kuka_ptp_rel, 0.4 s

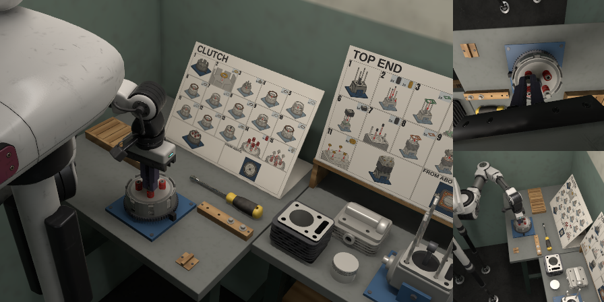R joints -68 90 88 145 -92 -92 104, 524 -23 907, 0 1 -100, 1 100 1, 9. Torso joints 641. Base. Camera -182 -522 1643, 74 33 -59, 45 -89 6

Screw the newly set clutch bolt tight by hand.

PTP_REL {A1 -0.03, A2 0.03, A3 0.23, A4 0.05, A5 0.26, A6 0.32, A7 31.86}
GRIP(23.9)
SET_torso({t1 0.9})
